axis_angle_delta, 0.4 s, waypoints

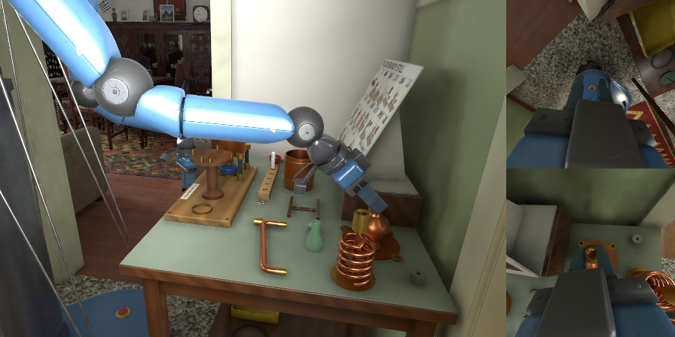R 761 -208 878, 72 1 -69, 2 -100 0, 25. L 308 344 673, 0 0 -100, 50 -87 0, 27. Base. Camera 473 -802 1176, 6 93 -35, 100 -6 2

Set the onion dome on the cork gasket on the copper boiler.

right position: -1.6 1.1 14.1; rotation: 0.00 -0.01 1.00 18.2; gripper: 0.0
left position: 0.0 0.0 0.0
base: 0.0 0.0 0.0
